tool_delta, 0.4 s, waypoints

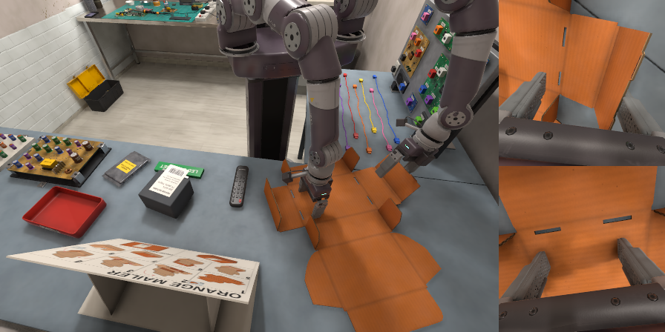R 184 644 415, 0 100 0, -25 0 97, 94. L 446 574 476, -29 95 -6, 93 30 22, 94. Base. Camera 659, -1 75 66, 100 2 0

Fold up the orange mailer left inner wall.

R499501509501500501501 L499447536481500500499 B500500500
